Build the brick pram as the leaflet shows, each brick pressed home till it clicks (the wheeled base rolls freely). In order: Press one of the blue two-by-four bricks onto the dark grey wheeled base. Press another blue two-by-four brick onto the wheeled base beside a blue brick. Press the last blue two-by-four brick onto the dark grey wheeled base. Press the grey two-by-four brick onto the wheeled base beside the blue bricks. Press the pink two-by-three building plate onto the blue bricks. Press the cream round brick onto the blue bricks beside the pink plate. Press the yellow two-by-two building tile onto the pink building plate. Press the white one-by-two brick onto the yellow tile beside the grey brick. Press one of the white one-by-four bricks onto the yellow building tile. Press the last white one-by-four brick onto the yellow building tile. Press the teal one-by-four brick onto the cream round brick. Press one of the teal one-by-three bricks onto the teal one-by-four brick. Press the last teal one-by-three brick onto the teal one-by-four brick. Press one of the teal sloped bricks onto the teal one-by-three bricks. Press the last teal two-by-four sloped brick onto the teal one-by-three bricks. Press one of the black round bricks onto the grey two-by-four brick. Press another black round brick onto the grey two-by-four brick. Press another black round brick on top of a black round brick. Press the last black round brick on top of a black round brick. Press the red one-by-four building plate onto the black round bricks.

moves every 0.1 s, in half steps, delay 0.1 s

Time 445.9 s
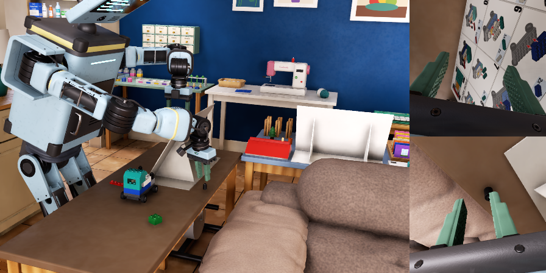C516 R504652629512598514424500565030e435580575 L474608695500600500596500470070e465549772

R509516516501486497500
hold
hold
hold
R495508510
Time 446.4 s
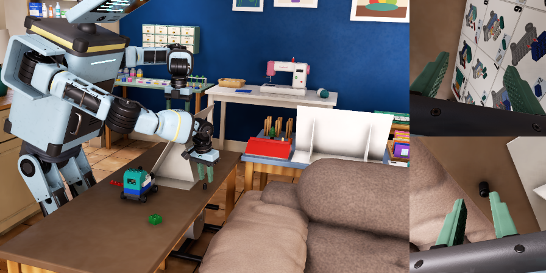C516 R506655632512598517419500558030e436581582 L474608695500600500595500470070e465549772

R491514518
R494520514
R499524504e502504512
R498530501
R499526498
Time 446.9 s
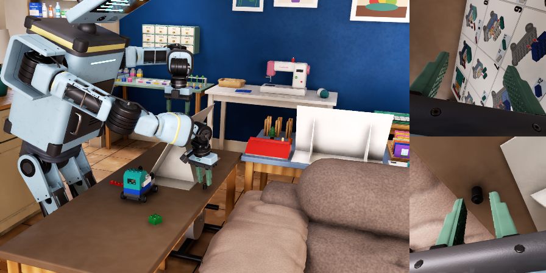C516 R505660634512598516419500558030e436583584 L474608695500600500596500470070e465549772

R500520500
R500510500
hold
hold
R500500500500500500470
hold
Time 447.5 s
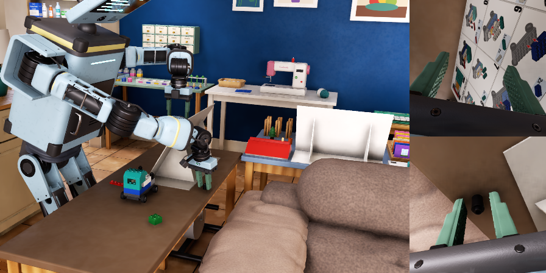C516 R504664634512598517419500558030e436585586 L474608695500600500596500470070e465549772

hold
hold
R500498500
R499482496
R494466487500504500500
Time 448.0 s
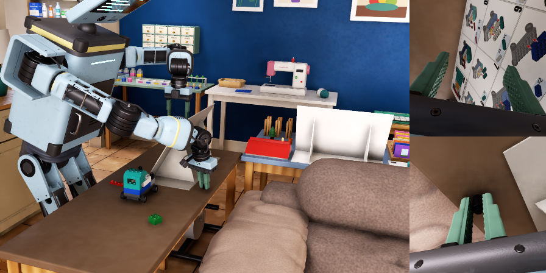C516 R504663634512598517419500558014e436584585 L474608695500600500596500470070e465549772

R480466462500508500500
R466474437500512500500
R458476421501516502500
R456476420501516502500e464482406
R451476423500516500500
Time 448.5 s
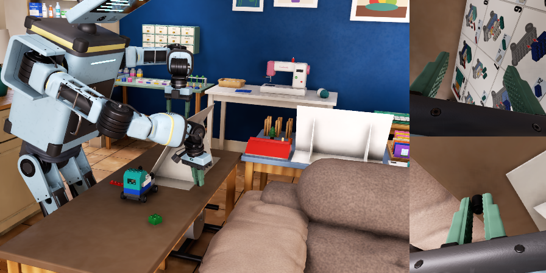C516 R498656622513598515424500565014e431582567 L474608695500600500596500470070e465549772

R442474430500516500500
R430468451501516502500
R419466477501516502500
R417468509501516502500
R421472535501516502500e481494481
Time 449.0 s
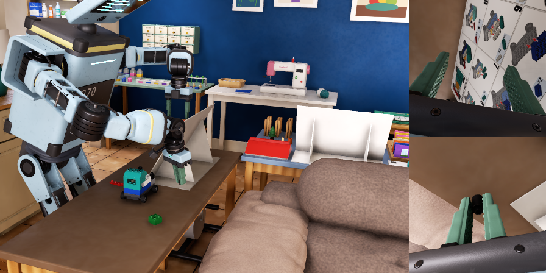C516 R478646606516598513437500577014e416577543 L474608695500600500595500470070e465549772

R426476552498516501500e497498497
R429478560498516501500e507506508
R431480561501516502500e511512515
R440484555501514502500
R458502538501510502500
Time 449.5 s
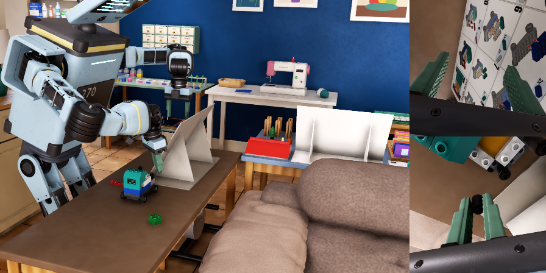C516 R459640621518598510449500586014e417579545 L474608695500600500596500470070e465549772

R477520522500506500500
R492518509
hold
hold
hold
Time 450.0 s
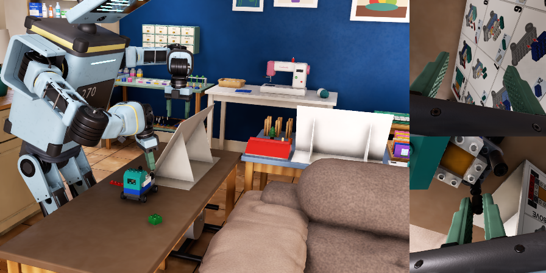C516 R454642625518598509453500588014e418582547 L474608695500600500596500470070e465549772

R499504498
R499508496
R499510496
R499510498
R498510501
R498510501
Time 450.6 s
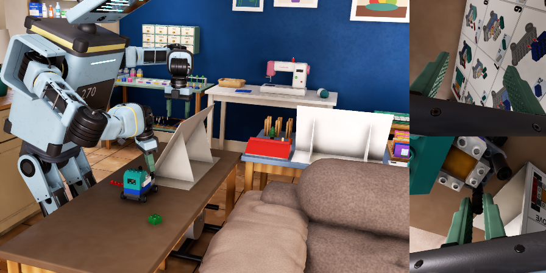C516 R454644624518598509453500588014e417583547 L474608695500600500596500470070e465549772

R500510500
R500514500
hold
R499510498
hold
